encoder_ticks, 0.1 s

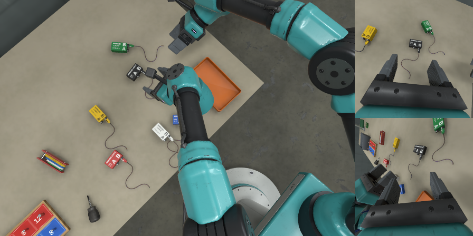R joints 6 52 59 34 60 130, 796 -237 960, 25 73 -64, 53 -65 -54, 70. L joints -28 58 74 96 -39 91, 753 -96 947, 76 9 -64, 11 -99 0, 70. Camera 538 47 1715, 11 -13 -99, -75 -67 1
2111,2638,2724,2437,2734,3526,70,1729,2705,2894,3143,1603,3086,70

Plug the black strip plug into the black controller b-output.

done
